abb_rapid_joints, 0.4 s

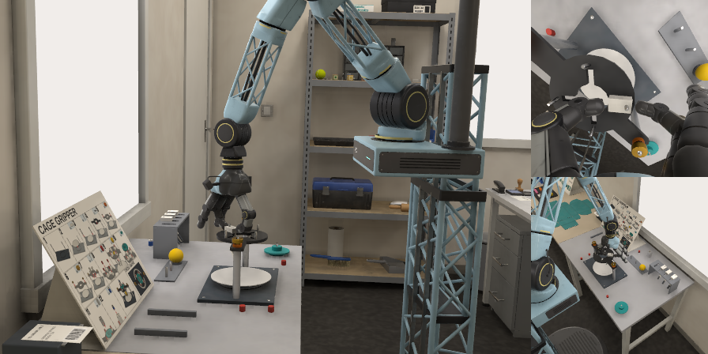R joints -35 43 -21 124 50 23 21, 556 164 151, -2 5 -100, 64 -77 -5, 47, tips 0 -36 157, 30 113 166, 0 35 160, -30 111 167. Torso joints 651. Base. Camera 515 1873 574, -3 -99 -15, -100 2 3
MoveAbsJ [-34.6,43.0,-20.9,123.9,50.2,22.7,21.5], vmax, fine, tool0;
g_MoveTo 47.3;
Set_thumb [0.0,-35.6,157.2];
Set_index [30.3,113.2,166.0];
Set_middle [0.0,35.0,159.9];
Set_ring [-30.3,111.5,167.5];
Set_torso [650.9];
Set_base [0.0,0.0,0.0];

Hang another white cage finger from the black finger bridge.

MoveAbsJ [-34.5,43.0,-20.9,123.8,50.2,22.8,21.4], vmax, fine, tool0;
g_MoveTo 46.4;
Set_thumb [0.0,-35.6,158.0];
Set_index [30.3,124.0,157.0];
Set_middle [0.0,34.0,159.9];
Set_ring [-30.3,124.6,157.0];
